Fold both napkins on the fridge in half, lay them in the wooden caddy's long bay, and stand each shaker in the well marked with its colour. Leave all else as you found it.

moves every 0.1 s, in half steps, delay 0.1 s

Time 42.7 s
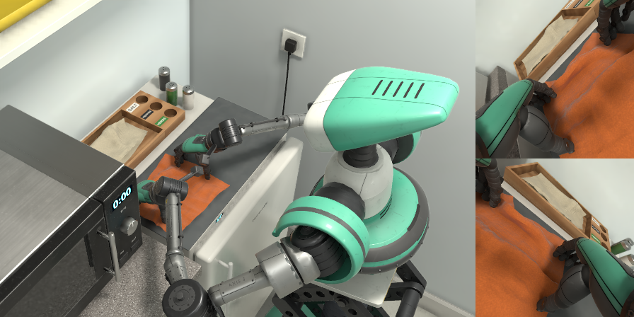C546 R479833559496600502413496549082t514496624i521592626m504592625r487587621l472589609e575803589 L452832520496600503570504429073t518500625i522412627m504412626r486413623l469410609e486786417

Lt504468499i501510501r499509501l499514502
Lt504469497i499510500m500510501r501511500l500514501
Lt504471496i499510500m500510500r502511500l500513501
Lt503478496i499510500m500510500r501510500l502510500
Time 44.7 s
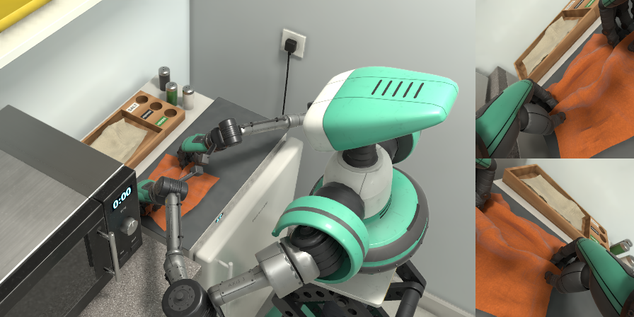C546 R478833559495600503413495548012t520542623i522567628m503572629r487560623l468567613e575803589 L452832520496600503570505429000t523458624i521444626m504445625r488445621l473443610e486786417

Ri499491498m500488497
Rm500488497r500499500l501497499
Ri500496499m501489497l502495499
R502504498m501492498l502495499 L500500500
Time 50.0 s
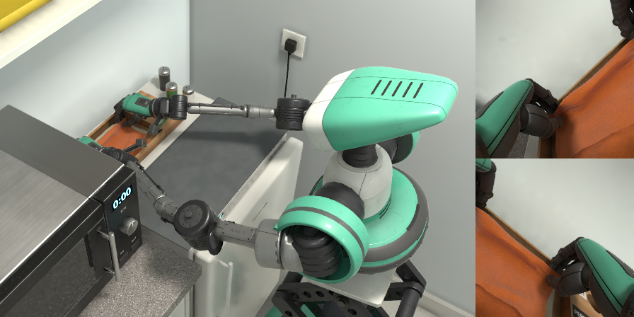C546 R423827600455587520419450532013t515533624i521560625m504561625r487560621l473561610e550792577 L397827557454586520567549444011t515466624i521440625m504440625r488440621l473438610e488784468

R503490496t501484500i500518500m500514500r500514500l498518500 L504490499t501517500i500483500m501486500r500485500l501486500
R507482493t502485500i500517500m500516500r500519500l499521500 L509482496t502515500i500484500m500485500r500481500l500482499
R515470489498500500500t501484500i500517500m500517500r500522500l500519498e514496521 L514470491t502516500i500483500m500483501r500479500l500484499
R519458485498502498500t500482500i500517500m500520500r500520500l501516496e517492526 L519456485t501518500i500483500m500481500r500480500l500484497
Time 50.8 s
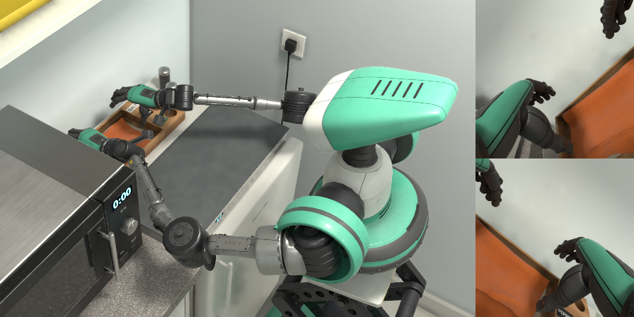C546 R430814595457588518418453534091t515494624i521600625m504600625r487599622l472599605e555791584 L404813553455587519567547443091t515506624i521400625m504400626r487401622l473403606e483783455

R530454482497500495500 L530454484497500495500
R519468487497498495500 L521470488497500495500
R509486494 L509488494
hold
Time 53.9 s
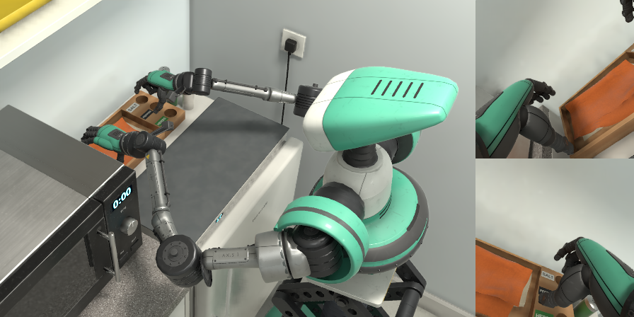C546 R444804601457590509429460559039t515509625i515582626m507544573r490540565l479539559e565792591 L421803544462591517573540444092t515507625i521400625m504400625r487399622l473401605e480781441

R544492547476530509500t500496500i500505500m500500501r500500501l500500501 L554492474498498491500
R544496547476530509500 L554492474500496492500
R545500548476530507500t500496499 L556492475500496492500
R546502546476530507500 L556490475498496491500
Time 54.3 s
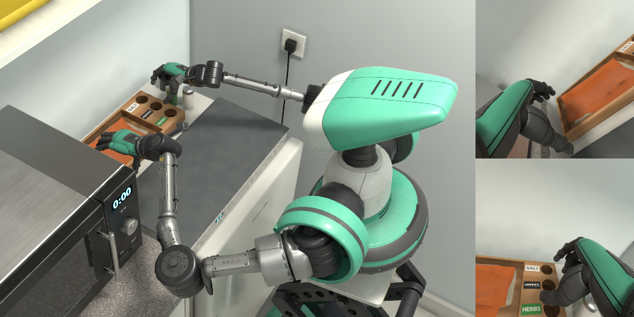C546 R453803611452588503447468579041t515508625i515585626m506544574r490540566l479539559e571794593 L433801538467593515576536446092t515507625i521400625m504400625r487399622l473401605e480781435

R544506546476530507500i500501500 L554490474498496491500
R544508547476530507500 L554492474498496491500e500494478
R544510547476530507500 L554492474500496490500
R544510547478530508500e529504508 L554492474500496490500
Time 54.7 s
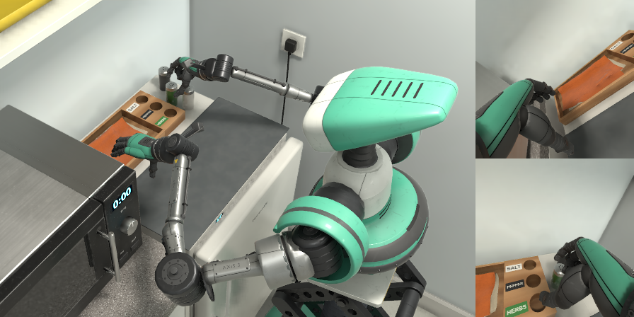C546 R463804621447585499467481593042t515508624i515586626m506544574r490540566l479539560e577796595 L444800533472595514579531448092t515507625i521400625m504400625r487399622l473401605e481781430

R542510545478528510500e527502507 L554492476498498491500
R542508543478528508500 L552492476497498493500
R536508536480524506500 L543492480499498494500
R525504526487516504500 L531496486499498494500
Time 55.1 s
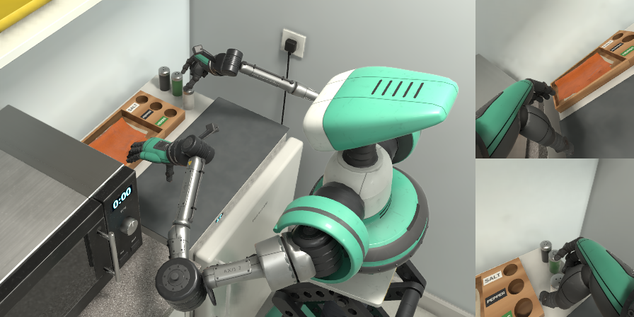C546 R471806630441581497488495599042t515508624i515586626m506544574r490540566l479539560e583797596 L456798528477596513582527449092t515507625i521400625m504400625r487399622l473401605e481780426

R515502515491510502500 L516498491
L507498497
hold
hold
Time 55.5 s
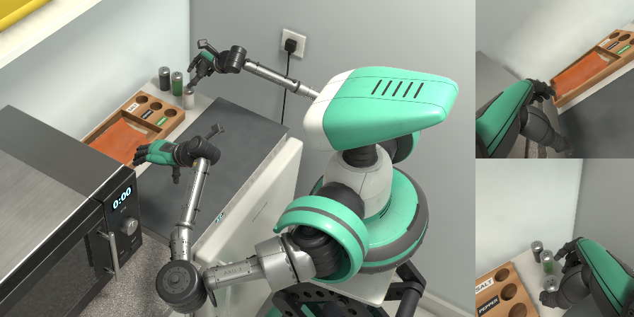C546 R474806633439579496494501600042t515508624i515586626m506544574r490540566l479539560e585798596 L459798526479597513583525449092t515507625i521400625m504400625r487399622l473401605e482780425

hold
R498516500t500504501i500498500
R494536501502498498500t500506501i500496500
R494554501t500505500 L500500500
R498560502i500496500
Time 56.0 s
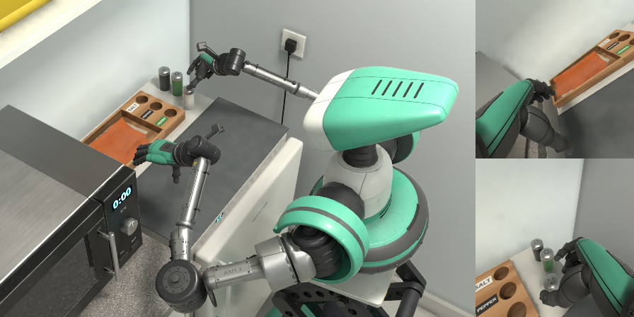C546 R473810632440580496493500600039t515511625i515584626m506544574r490540566l479539560e585799595 L459798526479597513583525449092t515507625i521400625m504400625r487399622l473401605e481780425

R500552500t500502500i500496500
R500536500t500503500i500496500
R500516500t500503500i500495500
R500506500t500504500i500495500
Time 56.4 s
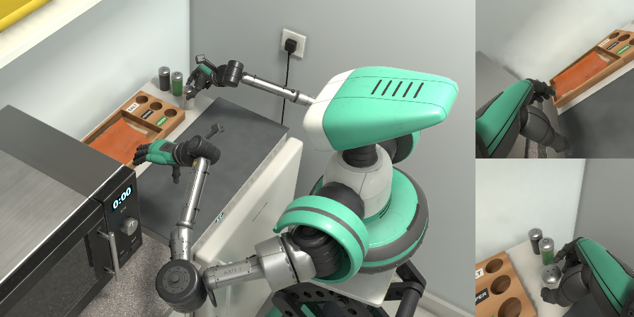C546 R473820633440580496493499600033t515514625i515579626m506544574r490540566l479539560e586802594 L459798527479597513583525449092t515507625i521400625m504400625r487399622l473401605e481780425

Rt500504500i500494500
Rt500504500i500494500
Rt500504500i500494500
Rt500504500i500494500
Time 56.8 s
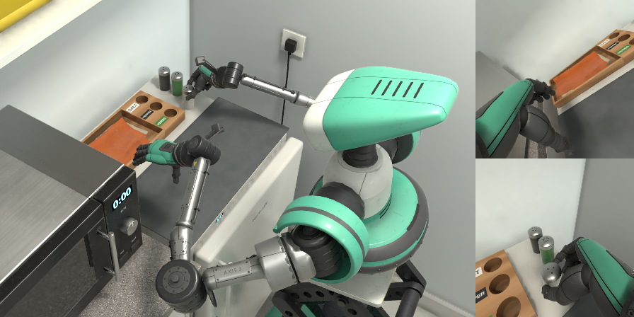C546 R473821633440580496493499600025t515519625i515573626m506544574r490540566l479539560e586802593 L459798527479597513583525449092t515507625i521400625m504400625r487399622l473401605e481780425

Rt500504500i500494500
R500496498t500503499i500496499
R500486498t500509498i501491497m500500498r500500498l500500498
R500470500t501514497i502487496m500500497r500500497e498488510
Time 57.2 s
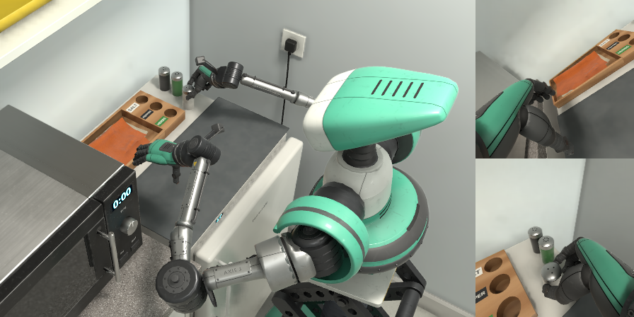C546 R473821633440580496493499600021t515520625i515569626m506544574r490540566l479539560e586802593 L459798527479597513583525449092t515507625i521400625m504400625r487399622l473401605e481780425

R498446500t501515497i502486496m500500497l501500497e491480513
R490432498t502515497m500500497r500500497e480476510
R470438498500498500500m500500497r500500497l501501497
R446458495500496500500m500500497
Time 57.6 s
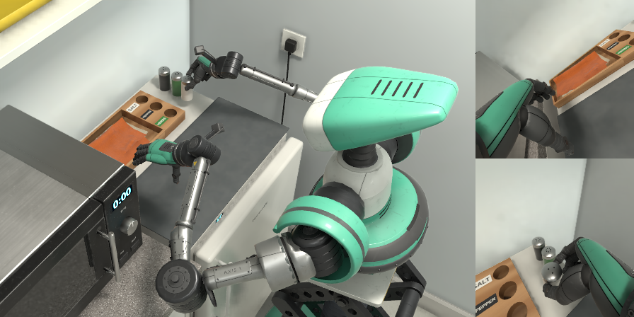C546 R471810633440580496493499600020t515521624i516568625m507544570r490540562l479539556e584799595 L459798527479597513583525449092t515507625i521400625m504400625r487399622l473401605e481780425

R420478492500494500500m500500497r500500497l500500498
R404494491500494500500m500500497l500500498
R396502489500492500500m500500497r500501497l500500498
R398504490
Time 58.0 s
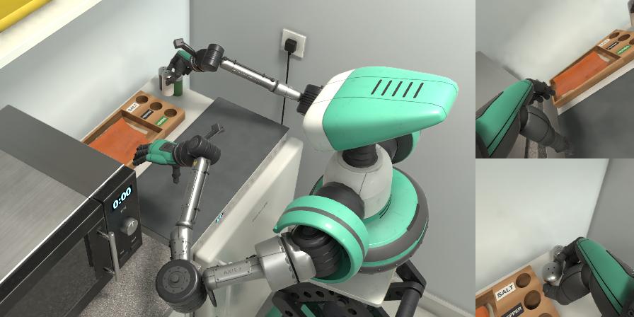C546 R454806631441580493489500599020t515521624i515568625m507544566r490540559l479540553e568794592 L459798527479597513583525449092t515507625i521400625m504400625r487399622l473401605e481780425

R412508491502494502500m500500497r500501498l500501498
R428514492
R456516497500498500500
R478514498m500501499r499501499l500501499
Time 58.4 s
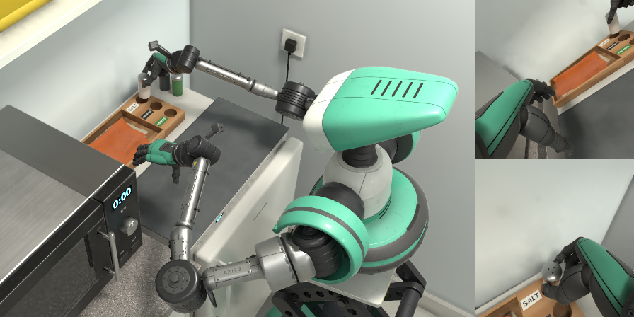C546 R437808629441580491485500599020t515521624i515568625m507544563r490541557l478541551e551785583 L459798527479597513583525449092t515507625i521400625m504400625r487399622l473401605e481780425

R494510501
R500504500502500502500
Rr500502499
hold
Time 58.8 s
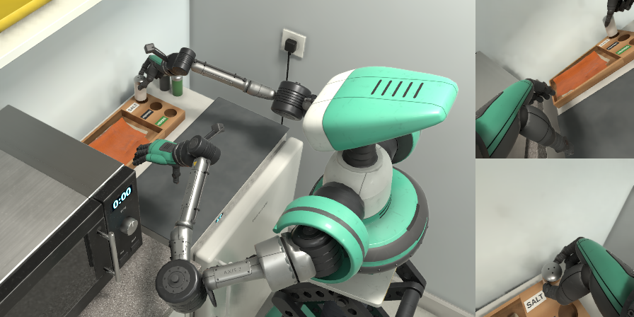C546 R435810629441580491484499599020t515521624i515568625m507545562r490542556l478542551e548783581 L459798527479597513583525449092t515507625i521400625m504400625r487399622l473401605e481780425

hold
R500502498
R500506498
R500508498
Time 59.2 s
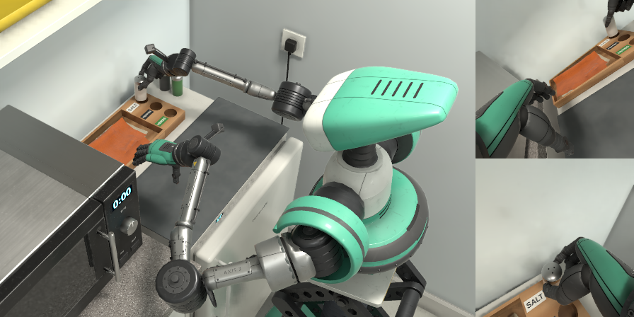C546 R435811629441580491484499599020t515521624i515568625m507545562r490543555l478542551e549784581 L459798527479597513583525449092t515507625i521400625m504400625r487399622l473401605e481780425

R502510500
R502510500
R502510500
R500510500
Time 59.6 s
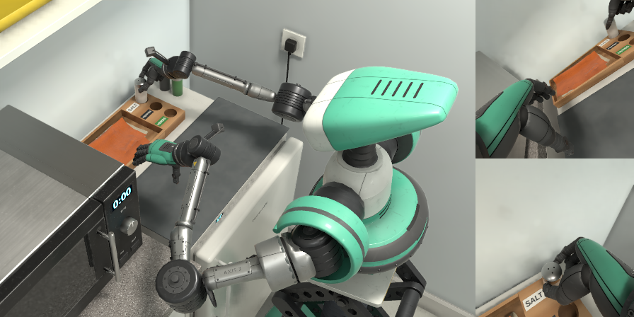C546 R435813629441580491484499599020t515521624i515568625m507545562r490543555l478542551e549784581 L459798527479597513583525449092t515507625i521400625m504400625r487399622l473401605e481780425

R500510500
R500510498
R500510498
R500510500
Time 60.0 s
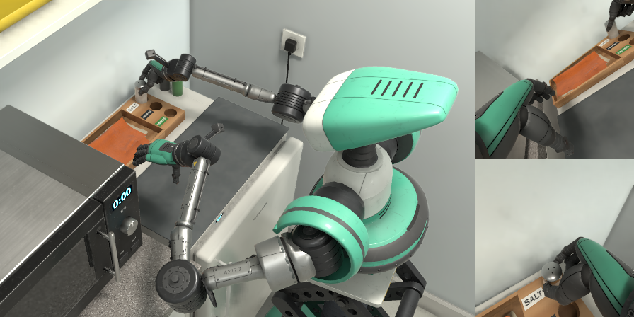C546 R435816629441580491484499599020t515521624i515568625m507545562r490543555l478542551e549785580 L459798527479597513583525449092t515507625i521400625m504400625r487399622l473401605e481780425

R502510500
R502510500
R500510500
R500508500
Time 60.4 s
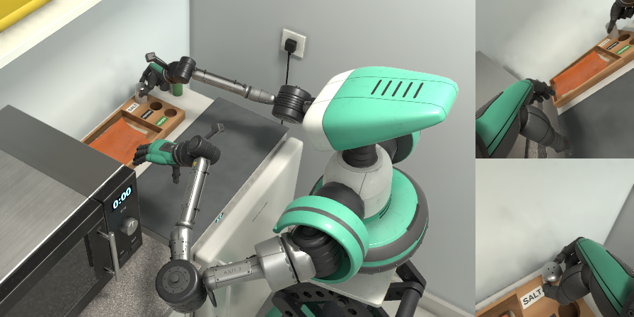C546 R435818629441580491484499599020t515521624i515568625m507545562r490543555l478542551e549786580 L459798527479597513583525449092t515507625i521400625m504400625r487399622l473401605e481780425

hold
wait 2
Rt501510498i501491498
R500496498t500502500i500498500
Rt500499500i500501500
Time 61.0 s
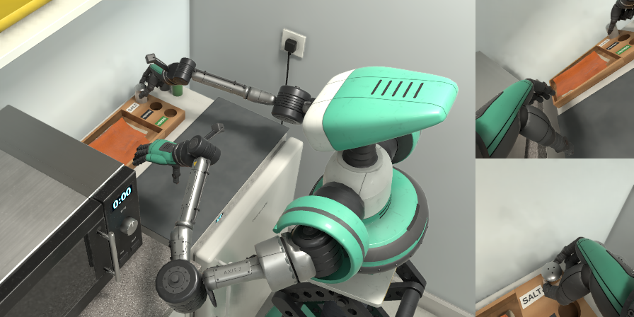C546 R435819629441580491484499599021t515521624i515568625m507545562r490543555l478542551e549786580 L459798527479597513583525449092t515507625i521400625m504400625r487399622l473401605e481780425

R500494500t500498500i500501500
R502486500t500498500i500502500
R502474500t500498500i500502500
R504456503t500494500i500508500m500499503r500499502l500499501
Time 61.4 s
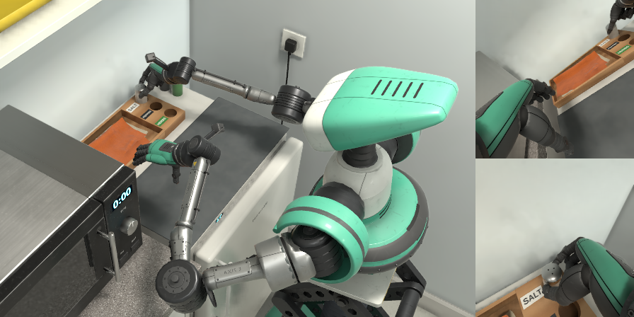C546 R435817629441580491484499599024t515519624i515570625m507545562r490543555l478542551e549786580 L459798527479597513583525449092t515507625i521400625m504400625r487399622l473401605e481780425

R509440508501502496500t500489500i500513500m500499507r500496504l501498505
R527444520500502492500t500490500i500513500m500499509r500499505l500499504e511480525
R546460534501504486500r500499503l501498504
R565484550502506482500m500500505r500501505l501499504
